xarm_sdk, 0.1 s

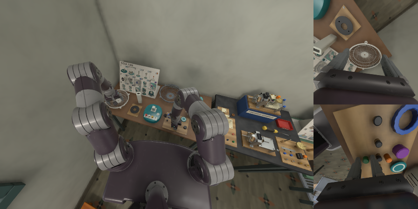R 370 -115 25, -4 -17 -98, 98 -21 0, 30. L 462 401 198, 18 9 -98, -47 88 0, 94. Base. Camera 13 10 899, 54 7 -84, 12 -99 0
right.set_servo_cartesian([370.2, -115.4, 25.4, 179.9, 10.2, 77.6])
right.set_gripper_position(269)
left.set_servo_cartesian([462.1, 400.6, 198.1, -179.7, 11.5, -152.0])
left.set_gripper_position(850)
base.move(0.0, 0.0, 0.0)

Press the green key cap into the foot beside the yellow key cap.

right.set_servo_cartesian([370.5, -115.1, 25.7, 179.8, 10.2, 77.6])
left.set_servo_cartesian([461.8, 400.7, 198.2, -179.8, 11.5, -152.0])
